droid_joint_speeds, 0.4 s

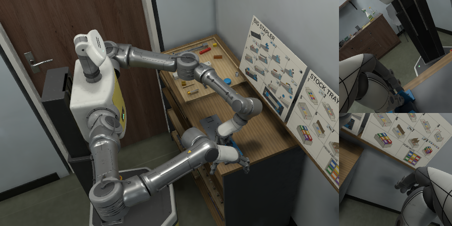R joints 49 104 -41 112 -91 59 -149, 532 -421 254, 0 0 -100, 100 -1 0, 104, tips 9 -10 133, 25 112 135, 7 113 135, -11 113 131. L joints 90 1 -74 46 125 -98 -104, 562 -160 74, -6 -1 -100, 97 21 -6, 0, tips 17 -43 134, 26 -59 135, 6 -59 135, -11 -47 60. Torso joints 712. Base. Camera 392 -1213 1428, -3 69 -72, 99 -9 -13

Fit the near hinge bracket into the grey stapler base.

[0.00, 0.00, 0.00, 0.00, 0.00, 0.00, 0.00, 0.00, 0.000, 0.000, 0.000, 0.000, 0.000, 0.000, 0.000, 0.000, 0.000, 0.000, 0.000, 0.000, -0.02, -0.02, 0.00, -0.03, -0.02, 0.00, -0.02, 1.00, 0.000, 0.000, 0.000, 0.000, 0.000, 0.000, 0.000, 0.000, 0.000, 0.000, 0.000, 0.000, 0.000, 0.000, 0.000, 0.000]
